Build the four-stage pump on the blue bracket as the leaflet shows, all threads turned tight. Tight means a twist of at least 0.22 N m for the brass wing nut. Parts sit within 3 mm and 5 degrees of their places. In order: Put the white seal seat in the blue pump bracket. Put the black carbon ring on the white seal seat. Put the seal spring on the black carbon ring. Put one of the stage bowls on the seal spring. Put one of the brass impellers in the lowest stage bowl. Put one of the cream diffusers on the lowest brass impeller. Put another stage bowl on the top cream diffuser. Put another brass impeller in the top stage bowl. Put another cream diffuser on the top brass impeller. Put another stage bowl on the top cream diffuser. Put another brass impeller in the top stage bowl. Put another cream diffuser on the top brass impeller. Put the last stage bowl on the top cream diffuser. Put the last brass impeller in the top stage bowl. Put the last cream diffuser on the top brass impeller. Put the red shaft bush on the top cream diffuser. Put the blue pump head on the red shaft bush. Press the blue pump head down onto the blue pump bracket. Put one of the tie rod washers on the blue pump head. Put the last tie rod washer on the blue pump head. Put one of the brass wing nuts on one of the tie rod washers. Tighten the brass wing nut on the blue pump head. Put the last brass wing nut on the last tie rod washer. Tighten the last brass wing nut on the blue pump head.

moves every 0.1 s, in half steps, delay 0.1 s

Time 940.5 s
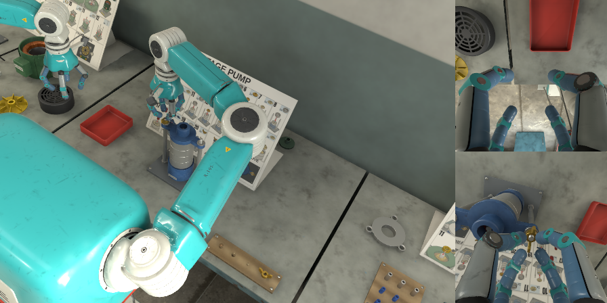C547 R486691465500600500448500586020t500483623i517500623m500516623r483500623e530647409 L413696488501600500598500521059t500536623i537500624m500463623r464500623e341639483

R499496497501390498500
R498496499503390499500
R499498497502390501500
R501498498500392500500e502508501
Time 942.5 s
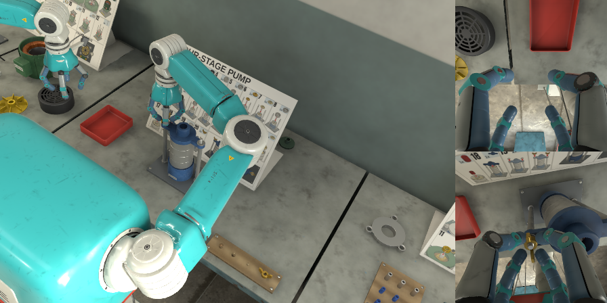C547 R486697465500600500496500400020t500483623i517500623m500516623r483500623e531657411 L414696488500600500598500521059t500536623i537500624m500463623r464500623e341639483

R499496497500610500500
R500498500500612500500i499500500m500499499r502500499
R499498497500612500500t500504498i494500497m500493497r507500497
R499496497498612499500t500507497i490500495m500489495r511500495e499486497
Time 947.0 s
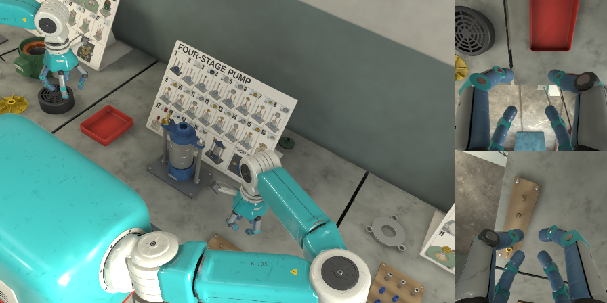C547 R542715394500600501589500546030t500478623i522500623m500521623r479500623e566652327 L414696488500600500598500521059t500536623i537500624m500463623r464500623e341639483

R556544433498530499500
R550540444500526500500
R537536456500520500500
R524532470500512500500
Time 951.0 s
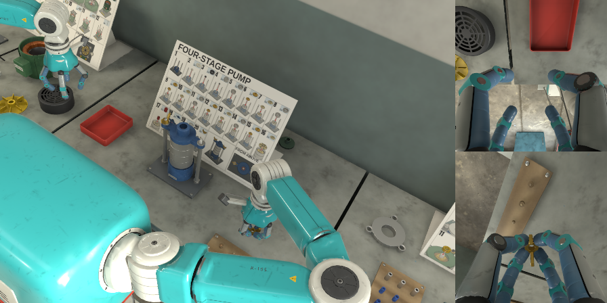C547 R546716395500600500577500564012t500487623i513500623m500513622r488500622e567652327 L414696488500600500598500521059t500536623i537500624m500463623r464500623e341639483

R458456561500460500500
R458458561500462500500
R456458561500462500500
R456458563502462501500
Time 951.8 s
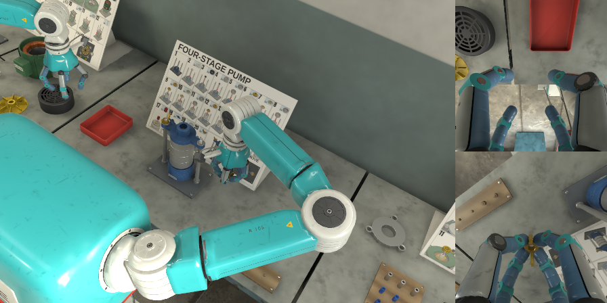C547 R528699422500600500530500595012t500487623i513500623m500513622r488500622e566650361 L414696488500600500598500521059t500536623i537500624m500463623r464500623e341639483

R456474567502462501500
R456478567501462498500
R456480569501462498500
R460484562502466501500
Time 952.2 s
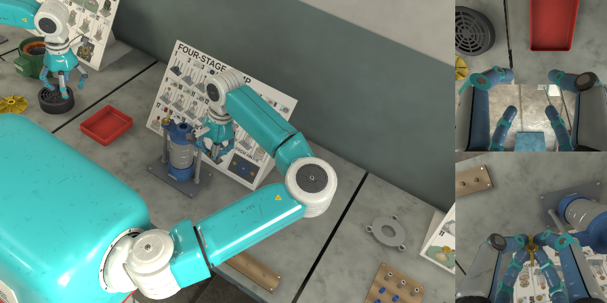C547 R518694437500600500501500600012t500487623i513500623m500513622r488500622e559648378 L414696488500600500598500521059t500536623i537500624m500463623r464500623e341639483

R466492551502474501500
R479496535500484500500
hold
R497498501
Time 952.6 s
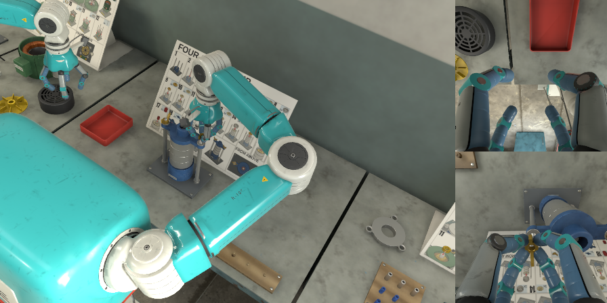C547 R511692448500600500481500598012t500487623i513500623m500513622r488500622e552648390 L414696488500600500598500521059t500536623i537500624m500463623r464500623e341639483

R499498497503500499500
hold
R499496497
hold
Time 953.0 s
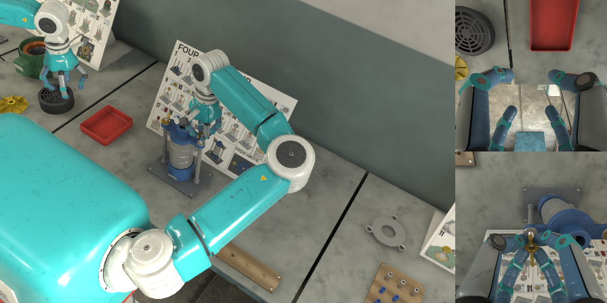C547 R511692449500600500480500598012t500487623i513500623m500513622r488500622e552648390 L414696488500600500598500521059t500536623i537500624m500463623r464500623e341639483

R499500497
R501504498
R501508498
R501510498
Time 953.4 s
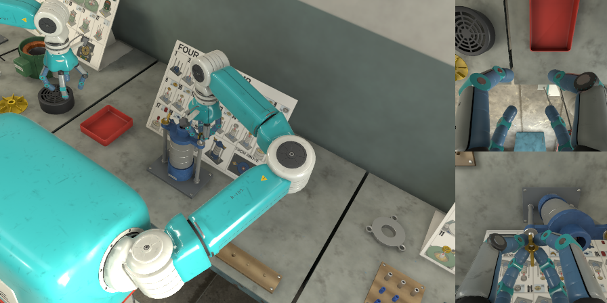C547 R511693449500600500480500598012t500487623i513500623m500513622r488500622e552649390 L414696488500600500598500521059t500536623i537500624m500463623r464500623e341639483

R498512499
R498516499
R499514497
hold
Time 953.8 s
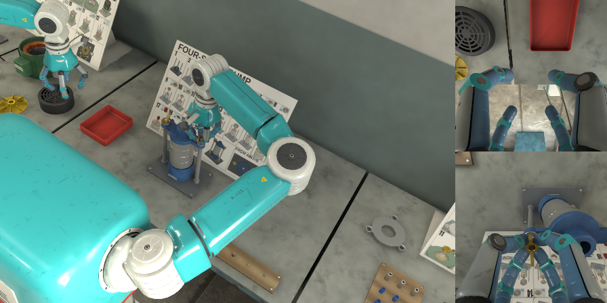C547 R511696449500600501480500598012t500487623i513500623m500513622r488500622e552650390 L413696488500600500598500521059t500536623i537500624m500463623r464500623e341639483

hold
R501500498500544500500
R501498498500588500500e497484497
R500498500500608500500
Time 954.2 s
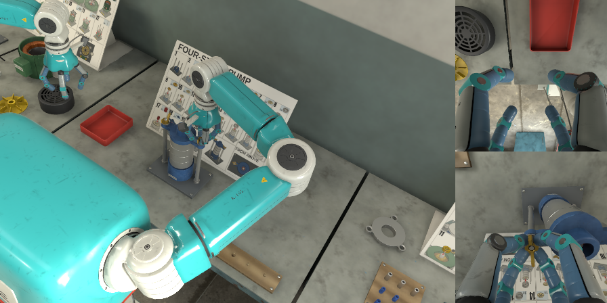C547 R511697449500600501492499600012t500488622i513500623m500513622r488500622e553651390 L413696488500600500598500521059t500536623i537500624m500463623r464500623e341639483

R500500500500610500500t500506497i490500495m501492496r508500496
R501498498500610500500t500502499i497500499m500497499r503500499
R501498498499608502500t500499500i501500500m500501500r499500500e498482495
R500500500499608502500t500498500i502500500m500502500r498500500
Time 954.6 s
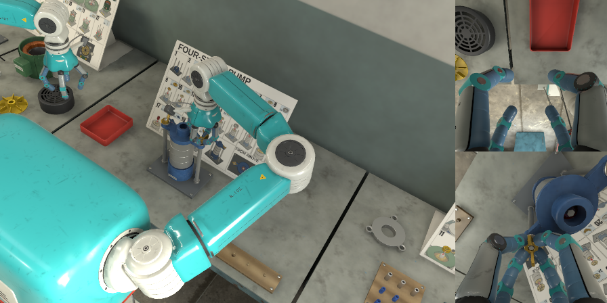C547 R511697449501600500565499576013t500487623i513500623m500513622r487500622e552647389 L413696488500600500598500521059t500536623i537500624m500463623r464500623e341639483

R500500500500608500500
R501498498500608500500
R501492498500600500500
R499472497500550500500
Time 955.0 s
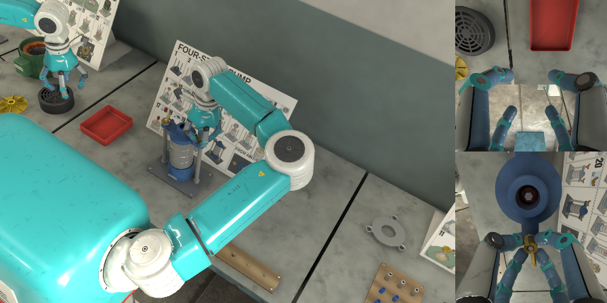C547 R511697449500600500600500506017t500485623i515500623m500515622r485500622e551644388 L414696488501600500598500521059t500536623i537500624m500463623r464500623e341639483

R496452499500490500500
R496460499501438498500t500502499e494486498
R499484497501404498500t500501499e499502502
R501496498500390500500t500499500i501500500r499500500e505516504
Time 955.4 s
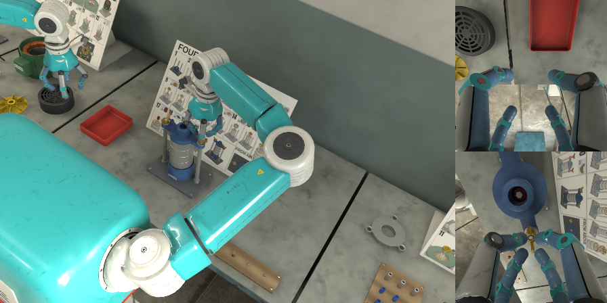C547 R511690449501600500599499513017t500485622i515500623m500515622r485500622e550641388 L413696488500600500598500521059t500536623i537500624m500463623r464500623e341639483

R500498500500388500500m500501501r498500501
R498498499500390500500
R499498497500390500500t500499501
R499496497500390500500
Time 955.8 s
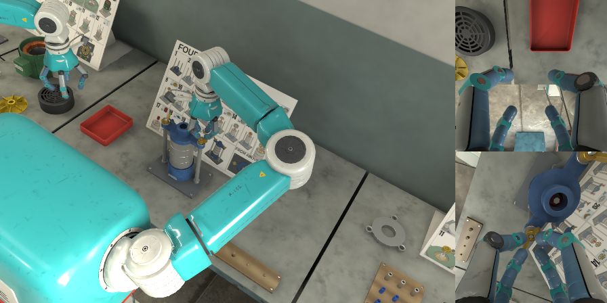C547 R511690449501600500566499575019t500484623i516500623m500516623r484500623e551644389 L414696488501600500598499521059t500536623i537500624m500463623r464500623e341639483

R499498497500388500500e500510504
R498498499500388500500
R500498500501388498500
R500498500501390498500
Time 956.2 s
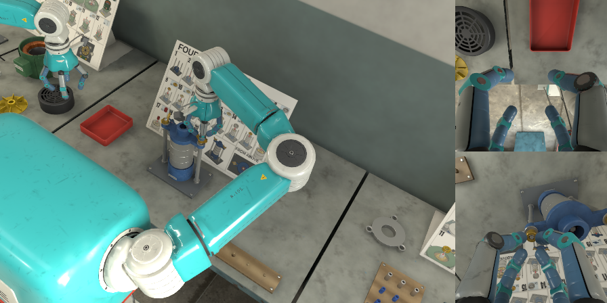C547 R511690449500600500490500599020t500483623i516500623m500517623r484500623e552648390 L413696488500600500598500521059t500536623i537500624m500463623r464500623e341639483

R499498497500390500500
R499496497500388500500e501510503
R499496497500388500500
R498498499500388500500
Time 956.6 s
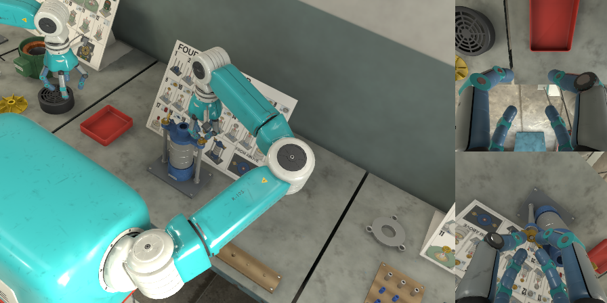C547 R511690449500600500420500561020t500483623i516500623m500517623r484500623e552651391 L414696488500600500598500521059t500536623i537500624m500463623r464500623e341639483

R498498499500396500500
R498498499500434500500
hold
hold
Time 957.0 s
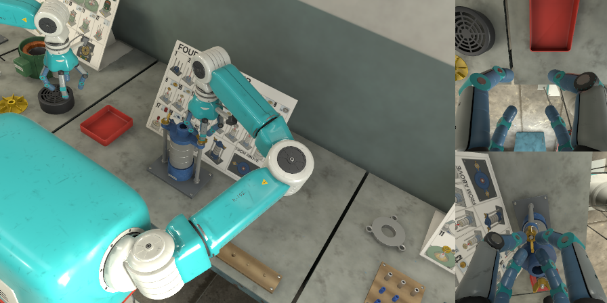C547 R511690449500600500400500496020t500483623i516500623m500517623r484500623e552654392 L414696488500600500598500521059t500536623i537500624m500463623r464500623e341639483

R501496498
R501500498
R499516497502504501500
R499532497500514500500
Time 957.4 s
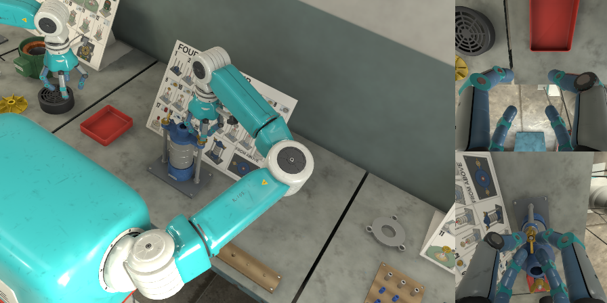C547 R511691449500600500400500495020t500483623i516500623m500517623r484500623e552654392 L414696488501600500598500521059t500536623i537500624m500463623r464500623e341639483

R501526498500548500500
R498508499500582500500e501494496
R498498499500598500500e500484496
R498496499500600500500
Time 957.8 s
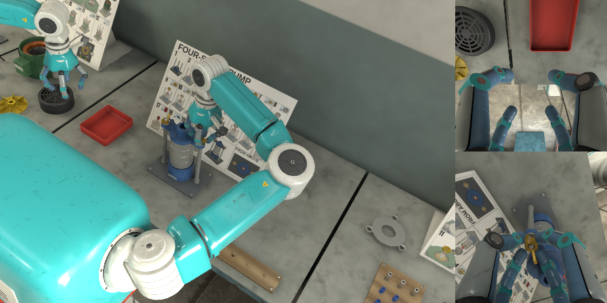C547 R511696448500600500407500537020t500483624i516500623m500517623r484500623e553656391 L414696488500600500598500521059t500536623i537500624m500463623r464500623e341639483

R501496498500602500500
R501496498500602500500t500500499
R500498500500602500500
R500498500500602500500m500500499e496482499
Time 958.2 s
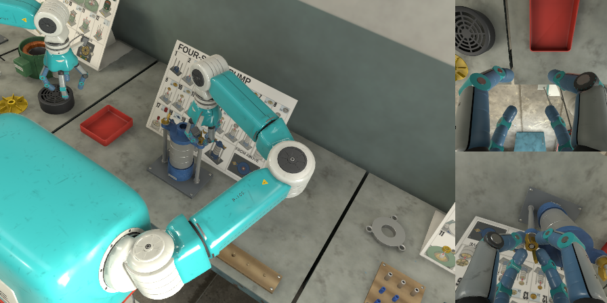C547 R511696448500600500456500590021t500483623i516500623m500517624r484500623e553653390 L413696488500600500598500521059t500536623i537500624m500463623r464500623e341639483

R501496498500602500500t500501500
R501496498500602500500
R501498498500602500500
R501498498500602500500m500499500
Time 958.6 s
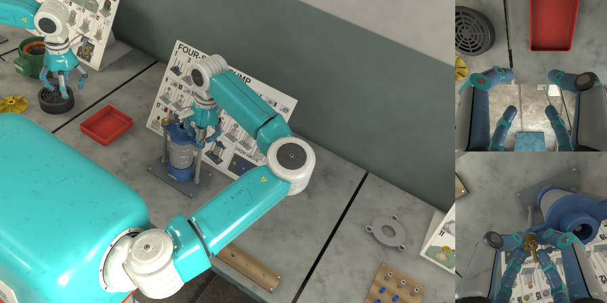C547 R511696449501600500529500596021t500483623i516500623m500518623r484500623e552650390 L413696488501600500598500521059t500536623i537500624m500463623r464500623e341639483

R499498497500602500500
R499496497500602500500m500499500e498482493
R501496498500602500500
R501496498500602500500
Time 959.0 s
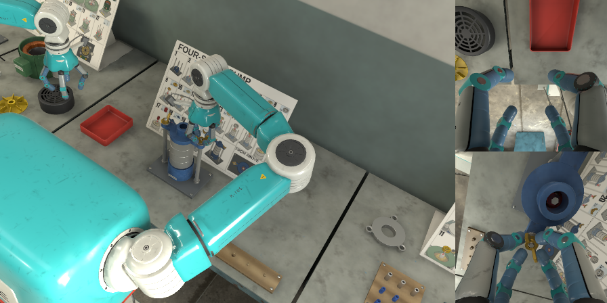C547 R511696449501600500587499550021t500483623i516500623m500517623r484500623e552647389 L414696488500600500598500521059t500536623i537500624m500463623r464500623e341639483

R499498497502600501500m500499500
R499494497502592501500
R499478497500546500500m500499500e496480494
R498462499500488500500e492478497
